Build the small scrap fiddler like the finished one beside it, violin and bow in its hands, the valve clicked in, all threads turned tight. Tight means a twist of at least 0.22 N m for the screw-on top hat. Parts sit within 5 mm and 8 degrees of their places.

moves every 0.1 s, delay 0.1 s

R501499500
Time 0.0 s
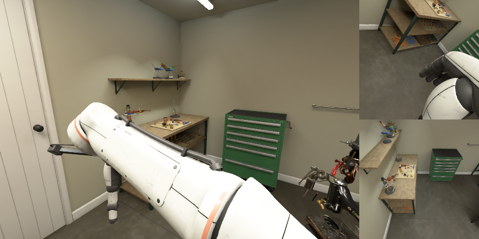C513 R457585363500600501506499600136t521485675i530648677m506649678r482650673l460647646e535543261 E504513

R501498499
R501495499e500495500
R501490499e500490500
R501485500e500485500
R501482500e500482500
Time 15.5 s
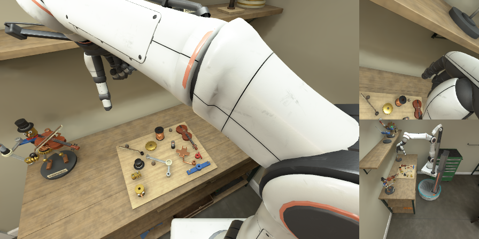C545 R449574363500600501500499600099t521484675i522648676m508562607r486556599l470555587e533532267 E500545

Rr500500497l500500498
Rr500500498l500500499
hold
R502499500t500502501i500493502
R507493506500501502500t500507501i500486502
R514487515500503506500t500512501i500482501
R527494528500506510500t500514501i500487500
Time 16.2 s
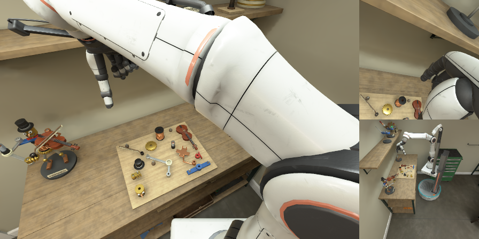C545 R450572365498600501501499600090t521488676i522637678m508562606r486557594l470555585e534532267 E500545

R538507539501509513500i500489500
R542519542502510515500i500488500
R542526541503509515500t500503498i500488500
R541529540503509514500t500508499i500495500
R541530539504510513500t500511500i500497500
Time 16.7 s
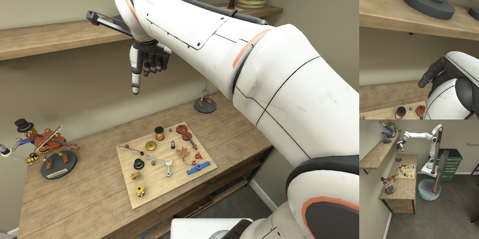C545 R468580386473596504516501599066t522502677i522617678m508562606r486557594l470555585e538532263 E500545

R541531539504510513500t500512500
R540532538505509513500t500502500i500496500
R540532538505509512500t500513500i501485499m500500497r500501497l500500498
R540532538505509511500t500502500i499500500m501500500r500501500l501500500
R540533538505509510500i500503500r500500501l500500501
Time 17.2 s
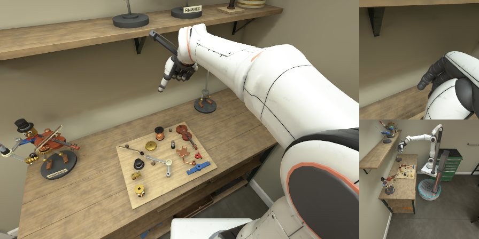C545 R488596408452587515531501595046t522517677i522607677m508562604r486557592l470556584e538532265 E500545

R540532538505508509500t499499500i499508501m500500501l500500501
R539530536505507508500i500503500
R536528533504507507500
R534527532504506506500t500501500
R535527533504505505500
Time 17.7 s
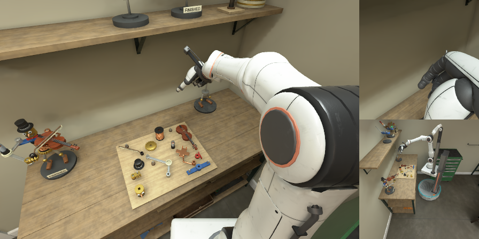C545 R507612429442577526542501591049t521518677i521615678m509562605r486557594l470556585e538534280 E500545

R537528534503505505500
R538528536503504504500
R539529538503503503500
R539529539502503502500
R540528539502503501500
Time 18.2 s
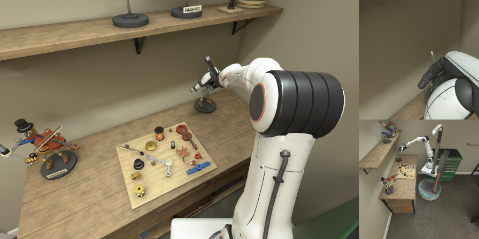C545 R528627449438571532547501588049t521518677i521615678m509562605r486557594l470556585e543541301 E500545

R539526538502502501500
R539527539502502501500
R538528540502502501500
R537529539502502502500
R537529539503503503500
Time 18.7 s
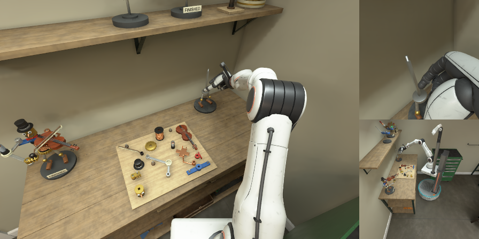C545 R549643471437569534548501588049t521518677i521615678m509562605r486557594l470556585e553559323 E500545

R534528537503504503500
R524523529503505503500
R515515519503504503500
R506506509
R500501502502502500500
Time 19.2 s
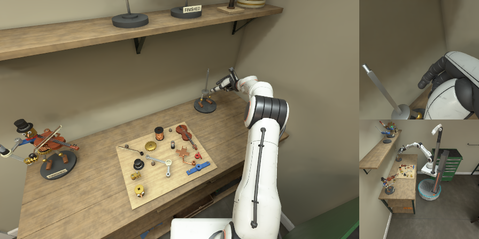C545 R563655486434564539552501586049t521518677i521615678m509562605r486557594l470556585e562581337 E500545

R498499499
hold
hold
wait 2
R499498499
hold
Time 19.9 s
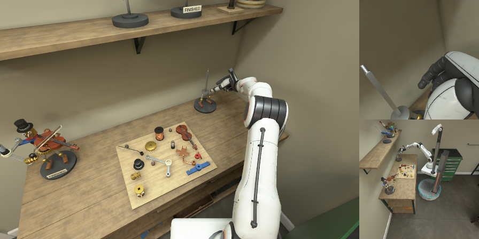C545 R562655487435564541553500585049t521518677i521615678m509562605r486557594l470556585e562581338 E500545

hold
hold
R487513501500499500500
R474527504
R470531509501499500500
R476523511
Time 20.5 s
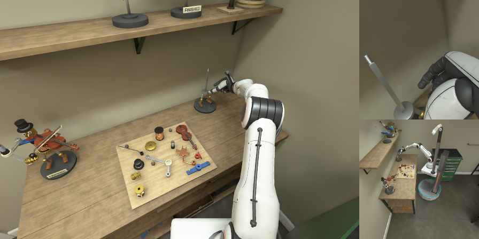C545 R557661488434564540552500585049t521518677i521615678m509562605r486557594l470556585e560584340 E500545

R483515509
R488510506
R494505503
hold
hold
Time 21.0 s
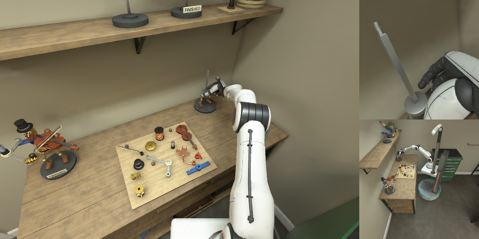C545 R548670492434564540551499586049t521518677i521615678m509562605r486557594l470556585e556592343 E500545

R500498498
hold
Rt500503500i500497500
R500499499t500505500i500495500
Ri500495500
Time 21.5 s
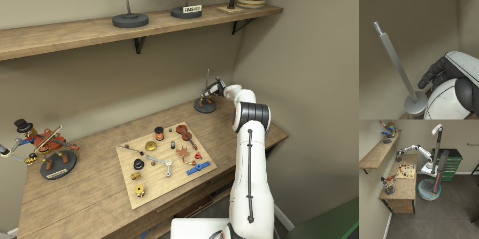C545 R548669492434564540552499586048t521518677i521615678m509562605r486557594l470556585e556591343 E500545

Rt500505500i500495500
Rt500504500i500495500
Rt500504500i500495500
Rt500504500i500496500
Rt500505500i500496500
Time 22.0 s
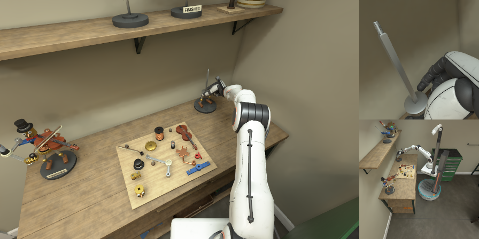C545 R548669492434564540552499586037t521526677i522607678m509562605r486557594l470556585e556591343 E500545

Rt500505500i500496500
Rt500501500i500496500
Ri499496500
Rt500499500i499496500
Ri499495500
Rt500502500i500499500
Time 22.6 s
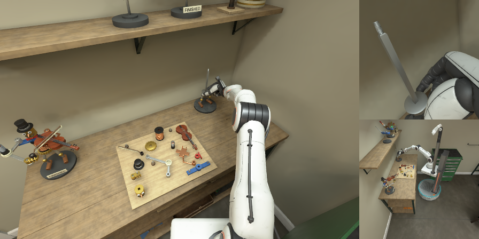C545 R548669492434564540552499586032t521528677i521600678m509562605r486557594l470556585e556591343 E500545

Rt501515497i502487497m500500499r500500498l501500498
Rt503529493i504474492m500500496r500500496l501500496
Rt503539489i505464488m500500495r500500496
R500498497m500500495r500500496l501501496
R501498496i505464488m500500496r500500496l501501496
R502499494m500500496r500500496
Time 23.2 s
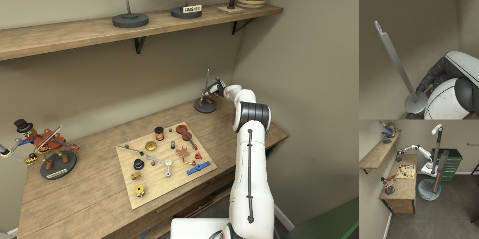C545 R548669492434564540552499586027t521532676i521599678m509562599r486557589l470556580e556591343 E500545

R502499491m500500496r500501496l500501497
R503499488m500500496r499501496l500501497
R503499486t503535490m500500496r499501496l500501497
R504499485t503533490m500500496r499501496l500501497
R504499486499500500500
